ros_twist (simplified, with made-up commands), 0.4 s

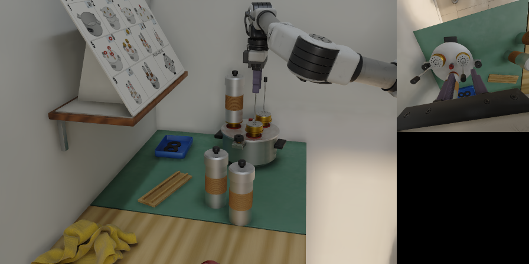R 729 -132 273, 0 0 -100, -10 99 0, 37. Base. Camera 466 1092 633, 33 -86 -38, -94 -35 -1

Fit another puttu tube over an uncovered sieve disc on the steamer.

twist: {linear: {x: -0.007, y: 0.018, z: 0.071}, angular: {x: 0.01, y: -0.04, z: 0.00}}
gripper: {position: 0.037}
cmd_vel: {linear: {x: 0.000, y: 0.000}, angular: {z: 0.000}}
